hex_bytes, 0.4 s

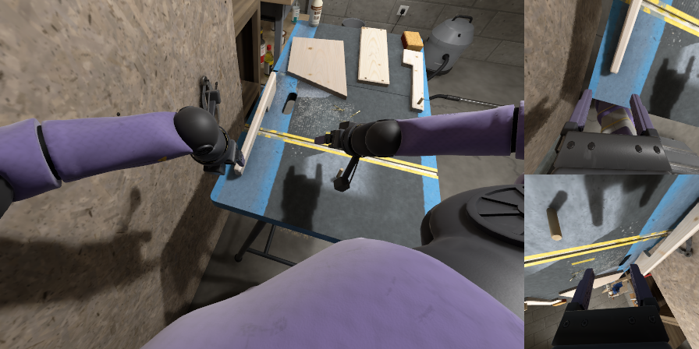R 170 430 365, -25 76 59, -96 -29 -3, 52. L -78 390 280, 8 92 38, 99 -3 -12, 56. Camera 514, 0 85 53, 100 0 0

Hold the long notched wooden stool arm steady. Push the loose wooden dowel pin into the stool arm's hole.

97671569AB5C8918E552D7C5813A2D7A18EC96E387
